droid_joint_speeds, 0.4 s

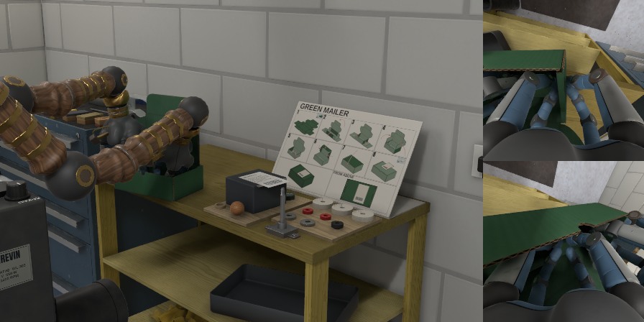R joints 6 34 -20 74 48 -96 -44, 757 -4 25, -2 61 -79, 44 71 54, 15, tips 0 -16 176, 20 0 178, 0 19 179, -19 0 178. L joints -61 63 90 92 -58 -85 -62, 724 85 30, 14 -2 -99, -85 51 -13, 11, tips 0 17 173, 14 -3 171, 3 -14 172, -13 5 172. Torso joints 400. Base. Camera -244 -1490 573, 64 72 -27, 74 -67 0

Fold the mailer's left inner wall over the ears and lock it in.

[0.00, -0.01, 0.00, 0.02, 0.00, 0.00, 0.00, 0.75, 0.000, -0.003, 0.000, 0.000, 0.000, 0.000, 0.000, 0.000, 0.000, -0.003, 0.000, 0.000, -0.02, 0.01, -0.02, 0.03, -0.01, -0.03, 0.00, 0.93, 0.000, 0.006, 0.002, 0.007, -0.001, 0.003, 0.001, -0.010, 0.004, -0.007, 0.001, 0.003, 0.002, 0.000, 0.000, 0.000]
